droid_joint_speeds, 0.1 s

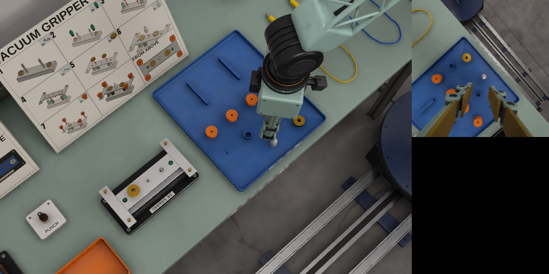R joints 27 36 109 0 34 23, 681 -333 112, 2 -1 -100, 77 64 1, 43. Torso joints 145. Base. Camera 1113 -64 1301, -24 -27 -93, -75 66 0

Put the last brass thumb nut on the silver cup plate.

[0.07, -0.15, 0.45, 0.01, -0.33, -1.34, 0.76, 0.000, 0.000, 0.000, 0.00]
